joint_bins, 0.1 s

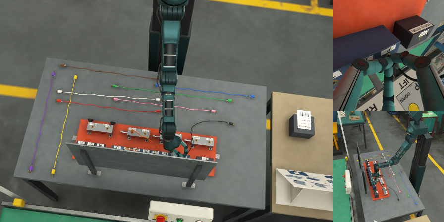R joints -8 29 65 2 -91 -52, 591 154 94, 36 59 -72, 35 63 69, 2, tips 0 1 147, 11 7 151, -11 7 151. Torso joints 825. Base. Camera 1124 29 1927, -39 1 -92, -13 99 6

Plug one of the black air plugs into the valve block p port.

128 128 128 128 128 128 24 128 126 130 130 129 130 126 130 130 128 128 128 128
